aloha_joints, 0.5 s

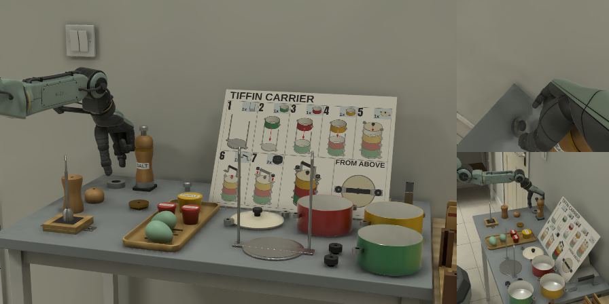R joints 16 36 57 5 -56 -19, 792 -170 58, 0 -11 -99, 100 0 0, 43, tips 20 13 149, 20 99 150, 8 52 90, -13 49 80. Torso joints 722. Camera -801 -901 489, 94 25 -22, 26 -97 1
[0.272, 0.626, 0.992, 0.094, -0.971, -0.331, 0.37, 0.020, 0.013, 0.149, 0.020, 0.099, 0.150, 0.008, 0.052, 0.090, -0.013, 0.049, 0.080, 0.722]

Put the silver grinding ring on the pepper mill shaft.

[0.276, 0.625, 0.974, 0.099, -0.951, -0.338, 0.37, 0.020, 0.013, 0.149, 0.020, 0.099, 0.150, 0.008, 0.053, 0.089, -0.013, 0.049, 0.079, 0.722]
